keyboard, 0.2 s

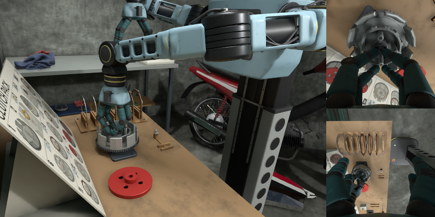R -103 91 877, 0 100 0, 87 0 49, 112, tips 19 -66 131, 19 66 131, -19 66 131, -19 -66 131. L -130 319 618, -2 100 -7, 95 0 -31, 4, tips 19 9 131, 19 -11 132, -19 -9 131, -19 10 131. Base. Camera 391, 2 37 93, 100 -6 0

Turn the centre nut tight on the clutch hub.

L> d5 r3 s1 q17 z8
